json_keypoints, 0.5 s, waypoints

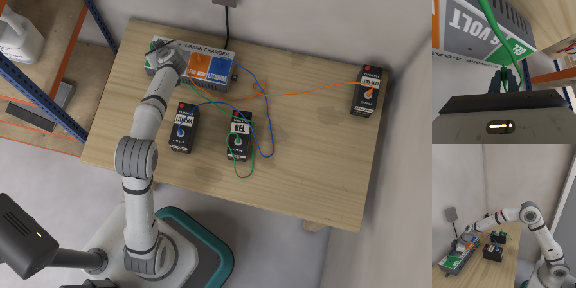R 620 401 117, 28 65 -70, -91 41 1, 14. Base. Camera 188 -281 1538, 19 21 -96, 61 -79 -6
{"arm": {"points": [585.6, 322.9, 201.6, 635.0, 394.4, 117.2, 604.4, 408.2, 117.6]}, "base": [0.0, 0.0, 0.000]}

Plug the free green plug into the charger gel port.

{"arm": {"points": [583.6, 320.8, 189.2, 627.2, 395.0, 104.9, 608.6, 403.4, 105.2]}}
